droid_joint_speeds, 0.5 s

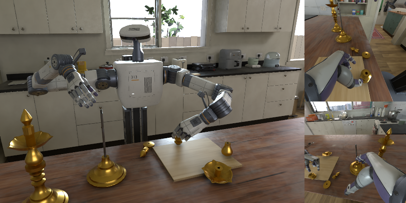R joints -32 86 62 127 100 -63 61, 440 -286 269, 11 63 -77, 99 -16 0, 96, tips 15 -12 123, 21 106 124, 4 106 125, -13 107 122, -28 104 102. L joints 74 34 -73 76 124 -81 -25, 514 78 77, -59 -16 -79, -26 97 0, 37, tips 15 -11 124, 15 -82 125, 7 -44 74, -10 -40 66, -22 -39 59. Torso joints 667. Base. Camera 1337 -302 505, -92 28 -29, 29 96 -2

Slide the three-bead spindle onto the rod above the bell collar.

[0.00, 0.00, 0.00, 0.00, 0.00, 0.00, 0.00, 0.00, 0.000, 0.000, 0.000, 0.000, 0.000, 0.000, 0.000, 0.000, 0.000, 0.000, 0.000, 0.000, 0.000, 0.000, 0.000, -0.02, 0.01, 0.01, -0.02, 0.02, -0.08, -0.08, 0.62, 0.000, 0.000, 0.000, 0.000, 0.000, 0.000, 0.000, 0.000, 0.000, 0.000, 0.000, 0.000, 0.000, 0.000, 0.000, 0.000, 0.000, 0.000, 0.000]
